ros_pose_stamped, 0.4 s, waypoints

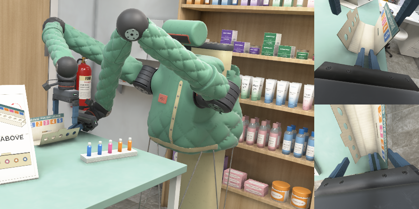R 643 -120 90, 0 0 -100, 13 -99 0, 110. L 608 -143 15, 90 13 -42, 14 -99 0, 13. Camera 1449 1197 467, -70 -69 -19, -71 70 8
right_pose: {position: {x: 0.6435, y: -0.1201, z: 0.0905}, orientation: {x: -0.998, y: -0.066, z: -0.002, w: 0.000}}
right_gripper: {position: 0.1099}
left_pose: {position: {x: 0.6076, y: -0.1427, z: 0.0147}, orientation: {x: -0.841, y: -0.060, z: -0.537, w: 0.038}}
left_gripper: {position: 0.0130}

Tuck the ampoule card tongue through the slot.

right_pose: {position: {x: 0.6424, y: -0.1142, z: 0.0488}, orientation: {x: -0.998, y: -0.067, z: -0.002, w: 0.001}}
right_gripper: {position: 0.1100}
left_pose: {position: {x: 0.6078, y: -0.1418, z: 0.0028}, orientation: {x: -0.850, y: -0.060, z: -0.521, w: 0.036}}
